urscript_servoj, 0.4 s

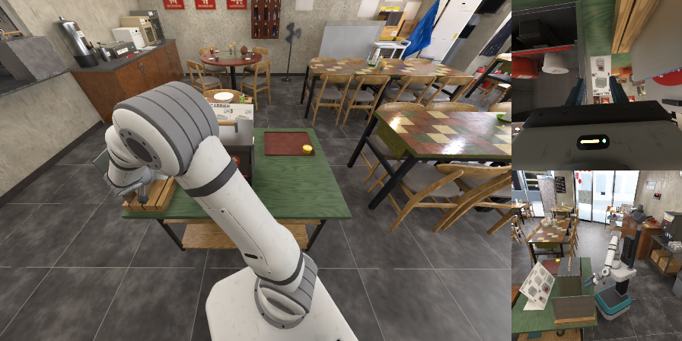R joints -39 26 109 -77 50 -57, 606 233 228, 73 -37 -58, 45 89 1, 46. Torso joints 479. Base. Head -25 45. Camera -2 116 713, 64 -30 -71, -42 -91 0
servoj([-0.6868, 0.4507, 1.9090, -1.3441, 0.8713, -0.9929])
rq_move(148)
set_torso([0.479])
set_base([0.000, 0.000, 0.0000])
set_head([-0.4375, 0.7842])

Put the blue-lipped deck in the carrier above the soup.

servoj([-0.6604, 0.6070, 1.4866, -0.9660, 0.8692, -1.4310])
set_base([0.000, 0.000, -0.0001])
set_head([-0.4353, 0.7852])
